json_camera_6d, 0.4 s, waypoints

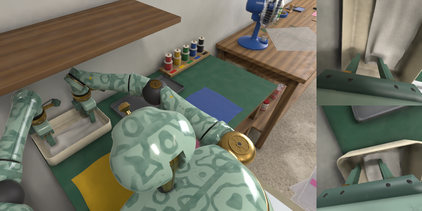R -301 46 898, -3 68 73, 69 55 -48, 50. L -431 128 810, -5 67 74, 68 56 -47, 50. Base. Camera 1480, 0 -72 -69
{"right": {"position": [-0.301, 0.046, 0.898], "rotation": [0.726, -0.487, 0.485, 0.686, 0.549, -0.477], "gripper": 0.050}, "left": {"position": [-0.431, 0.128, 0.810], "rotation": [0.732, -0.480, 0.483, 0.680, 0.562, -0.471], "gripper": 0.050}, "base": [0.000, 0.000, 0.000]}

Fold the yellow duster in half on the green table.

{"right": {"position": [-0.301, 0.043, 0.895], "rotation": [0.726, -0.481, 0.491, 0.686, 0.553, -0.472], "gripper": 0.045}, "left": {"position": [-0.431, 0.125, 0.808], "rotation": [0.733, -0.479, 0.483, 0.678, 0.571, -0.463], "gripper": 0.045}, "base": [0.000, 0.000, 0.000]}
